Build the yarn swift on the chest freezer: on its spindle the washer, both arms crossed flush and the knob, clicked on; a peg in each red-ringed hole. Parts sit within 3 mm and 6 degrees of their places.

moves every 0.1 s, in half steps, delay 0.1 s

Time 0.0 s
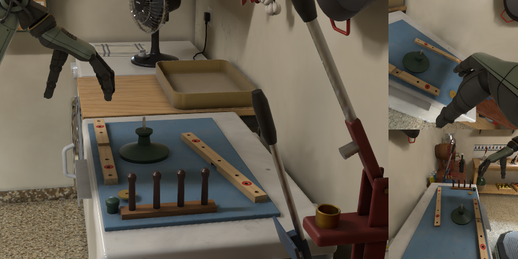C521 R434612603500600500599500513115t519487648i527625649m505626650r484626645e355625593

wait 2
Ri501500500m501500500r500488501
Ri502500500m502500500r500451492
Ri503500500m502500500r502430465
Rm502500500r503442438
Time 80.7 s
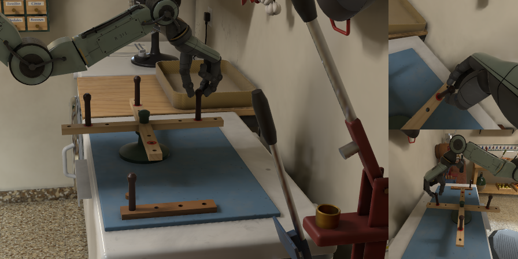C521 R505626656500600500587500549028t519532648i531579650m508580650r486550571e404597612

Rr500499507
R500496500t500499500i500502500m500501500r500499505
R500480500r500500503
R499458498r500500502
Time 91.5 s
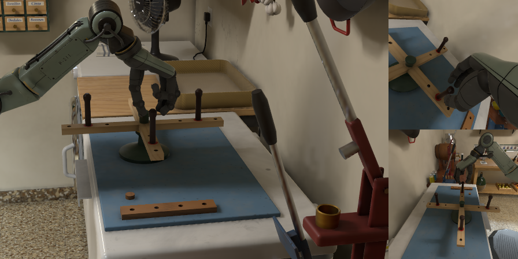C521 R477622611500600500587500549037t519528649i531584650m508585650r487548579e383614591

R481424497t500489500i500511500m500510500
R459426495m500508500
R443440493t500495500
R450458494
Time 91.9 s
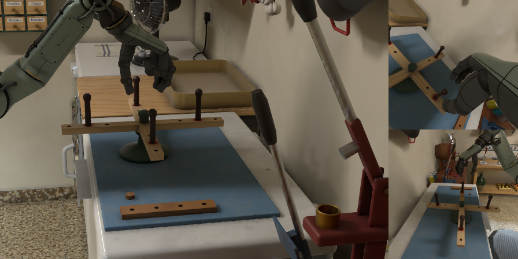C521 R470608610501600500587500549058t519518649i531595650m508595650r486548579e386612591

R469474498
R487488499
R497498499
hold
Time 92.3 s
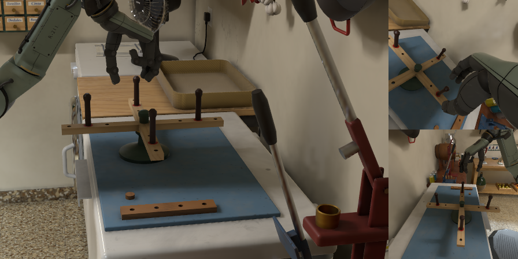C521 R465603610500600500587500549060t519517649i531595650m508596650r486548579e386612590

hold
hold
hold
hold
hold
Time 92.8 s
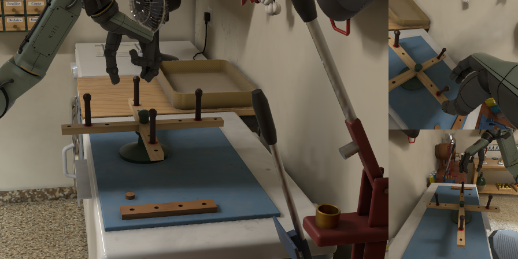C521 R464603610500600500587500549060t519517649i531595650m508596650r486548579e386612590

hold
hold
hold
hold
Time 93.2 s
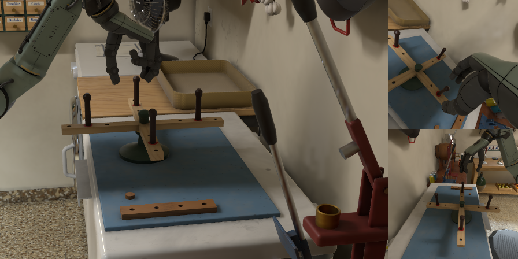C521 R464603610500600500587500549060t519517649i531595650m508596650r486548579e386612590

hold
hold
hold
hold
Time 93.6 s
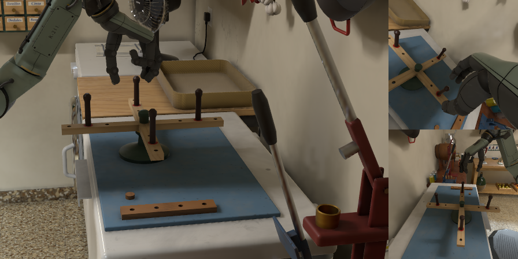C521 R464603610500600500587500549060t519517649i531595650m508596650r486548579e386612590

done
